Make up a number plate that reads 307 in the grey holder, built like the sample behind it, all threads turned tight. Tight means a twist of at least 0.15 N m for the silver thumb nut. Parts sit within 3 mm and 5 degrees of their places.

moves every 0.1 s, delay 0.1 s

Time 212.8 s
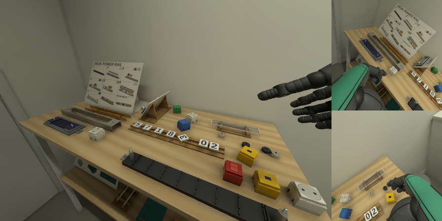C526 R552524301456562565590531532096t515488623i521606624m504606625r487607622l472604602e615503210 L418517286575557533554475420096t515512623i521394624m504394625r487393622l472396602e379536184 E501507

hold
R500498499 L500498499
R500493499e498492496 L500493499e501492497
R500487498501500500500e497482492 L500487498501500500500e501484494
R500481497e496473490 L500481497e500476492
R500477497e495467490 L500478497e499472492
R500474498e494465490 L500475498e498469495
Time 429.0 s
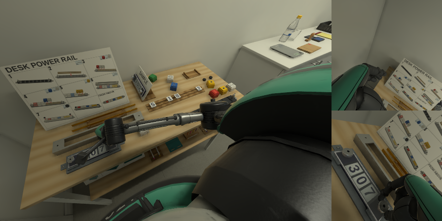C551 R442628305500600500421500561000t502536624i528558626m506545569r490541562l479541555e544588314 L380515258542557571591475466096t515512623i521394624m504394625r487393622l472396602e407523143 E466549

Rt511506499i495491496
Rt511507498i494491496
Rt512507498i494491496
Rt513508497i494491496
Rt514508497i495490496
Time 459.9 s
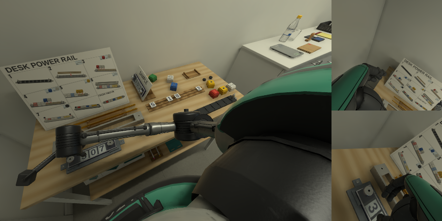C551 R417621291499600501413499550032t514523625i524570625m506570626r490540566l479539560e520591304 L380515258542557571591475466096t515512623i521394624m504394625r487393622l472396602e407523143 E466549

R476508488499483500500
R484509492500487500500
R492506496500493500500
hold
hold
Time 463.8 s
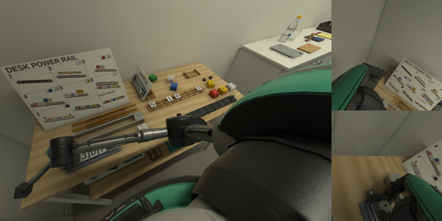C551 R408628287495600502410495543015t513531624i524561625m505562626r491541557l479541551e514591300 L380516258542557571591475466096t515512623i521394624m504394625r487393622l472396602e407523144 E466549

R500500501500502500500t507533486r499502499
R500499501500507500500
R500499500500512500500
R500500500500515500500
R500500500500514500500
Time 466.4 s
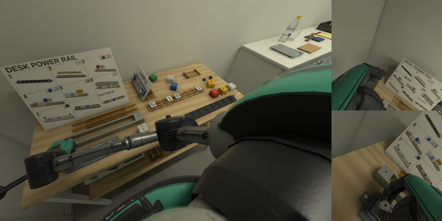C551 R408628287497600504439495579015t513531624i524561625m506562626r490543556l478542551e504587296 L380515258542557571591475466096t515512623i521394624m504394625r487393622l472396602e407523144 E466549

Rt511533485i497485494
hold
hold
R500500500500506500500e494494500
R499500500500511500500e489490499
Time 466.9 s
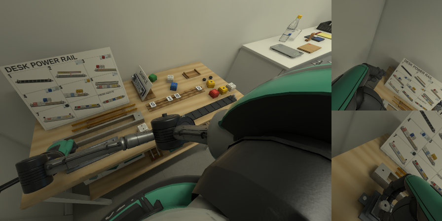C551 R408628287497600504444495583015t514531624i524561625m506562626r490543556l478542551e502586296 L380515258542557571591475466096t515512623i521394624m504394625r487393622l472396602e407523144 E466549

R499499500500510500500
hold
hold
hold
Rt506518494i499492497m499491496
Rt499500500i500499500m500499500
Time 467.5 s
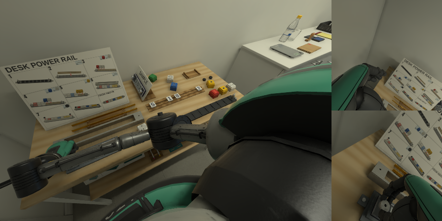C551 R408628287498600504453495588015t514531624i524561625m506562626r490543556l478542551e500584295 L380515258542557571591475466096t515512623i521394624m504394625r487393622l472396602e407523143 E466549

Rt500499500i500501500m500501500
Rt501499500i499502500m500501500
Rt502499500i500503500m500502500
Rt501498500i500503500m500502500
Rt501495499i500507500m500506499r500498503l500499503
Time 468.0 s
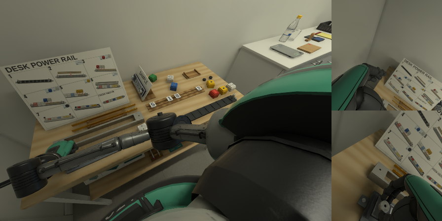C551 R408628287498600504454495588022t514527624i524564625m506565626r490543556l478542551e500584295 L380515258542557571591475466096t515512623i521394624m504394625r487393622l472396602e407523144 E466549

Rt501496500i500505500r500497504
Rt501498500r500498506l501498506
Rm500501500l500499504
Rl500500503
Rr500500502l500500502
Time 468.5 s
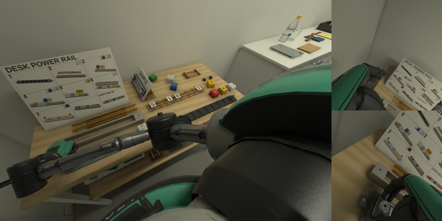C551 R408628287498600504454495588031t515524624i524569625m506570625r490540563l478540558e500584295 L380515258542557571591475466096t515512623i521394624m504394625r487393622l472396602e407523144 E466549

Rr500500502
Rr500500502
Rr500500502l501500501
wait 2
R502490501500498500500t500499500i500501500m500501500l500499501e500493510
R506481503500496500500e503486521
R518480510500491500500e516486534
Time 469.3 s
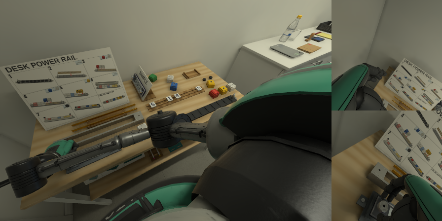C551 R409624287497600504451495587032t515523624i524570625m506570625r490540566l479539560e500581299 L380515258542557571591475466096t515512623i521394624m504394625r487393622l472396602e407523144 E466549

R530486516499486499500e533492539
R539492520498483498500e545496540
R541495521498482498500
R541499521499481498500
R540501521499481499500
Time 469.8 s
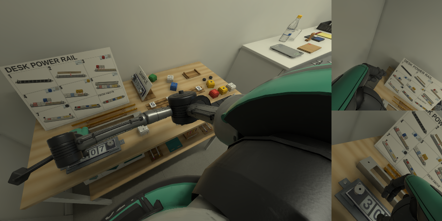C551 R426620296498600502429497570032t515523624i524570625m506571625r490540566l479539560e521578317 L380515258542557571591475466096t515512623i521394624m504394625r487393622l472396602e407523143 E466549

R539503519499482499500
R536506518499484498500
R528509514499487498500e537488512
R518510510499491499500
R509506505499495499500
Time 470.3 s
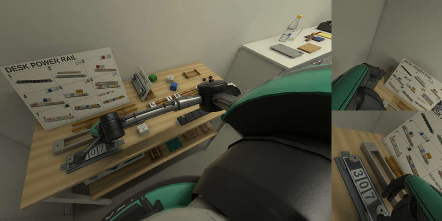C551 R441623304499600501414499551032t515523624i524570625m506571625r490540566l479539560e541575324 L380515258542557571591475466096t515512623i521394624m504394625r487393622l472396602e407523143 E466549

hold
hold
R500500500500500500500
hold
R500502500
R498505500
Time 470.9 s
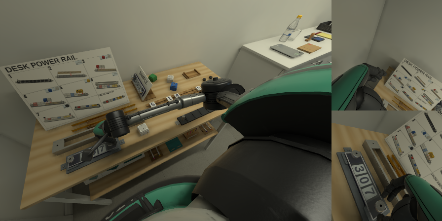C551 R443624305500600500412500548032t515523624i524570625m506571625r490540566l479539560e544573325 L380515258542557571591475466096t515512623i521394624m504394625r487393622l472396602e407523144 E466549

R497508500
R498508500
R500506499
R500504500
R500503500
